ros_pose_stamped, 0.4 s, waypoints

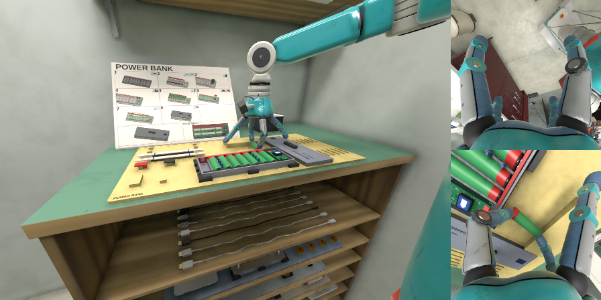R 424 -425 33, 1 -1 -100, 85 -53 1, 54, tips 0 -33 123, 92 0 112, 0 34 122, -95 0 109. L 387 290 431, 0 0 -100, 0 -100 0, 126, tips 0 73 123, 73 0 123, 0 -73 123, -73 0 123. Base. Head -41 21. Camera 148 -61 174, 70 -62 -35, -66 -75 0
right_pose: {position: {x: 0.4238, y: -0.4255, z: 0.0334}, orientation: {x: 0.875, y: 0.484, z: 0.000, w: 0.006}}
right_gripper: {position: 0.0537}
right_thumb: {thumb_x: 0.0000, thumb_y: -0.0334, thumb_z: 0.1228}
right_index: {index_x: 0.0918, index_y: 0.0000, index_z: 0.1124}
right_middle: {middle_x: 0.0000, middle_y: 0.0336, middle_z: 0.1225}
right_ring: {ring_x: -0.0946, ring_y: 0.0000, ring_z: 0.1095}
left_pose: {position: {x: 0.3865, y: 0.2900, z: 0.4310}, orientation: {x: 1.000, y: 0.000, z: -0.001, w: 0.000}}
left_gripper: {position: 0.1261}
left_thumb: {thumb_x: 0.0000, thumb_y: 0.0727, thumb_z: 0.1231}
left_index: {index_x: 0.0728, index_y: 0.0000, index_z: 0.1231}
left_middle: {middle_x: 0.0000, middle_y: -0.0728, middle_z: 0.1231}
left_ring: {ring_x: -0.0728, ring_y: 0.0000, ring_z: 0.1231}
base: {forward: 0.0000, left: 0.0000, turn_left: 0.000}
head: {pan: -0.721, tilt: 0.360}

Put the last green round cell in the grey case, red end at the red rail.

right_pose: {position: {x: 0.4236, y: -0.4250, z: 0.0331}, orientation: {x: 0.875, y: 0.484, z: -0.002, w: 0.004}}
right_gripper: {position: 0.0354}
right_thumb: {thumb_x: 0.0000, thumb_y: -0.0259, thumb_z: 0.1212}
right_index: {index_x: 0.0861, index_y: 0.0000, index_z: 0.1161}
right_middle: {middle_x: 0.0000, middle_y: 0.0220, middle_z: 0.1198}
right_ring: {ring_x: -0.0876, ring_y: 0.0000, ring_z: 0.1151}
left_pose: {position: {x: 0.3867, y: 0.2898, z: 0.4310}, orientation: {x: 1.000, y: 0.000, z: 0.000, w: 0.000}}
head: {pan: -0.723, tilt: 0.360}
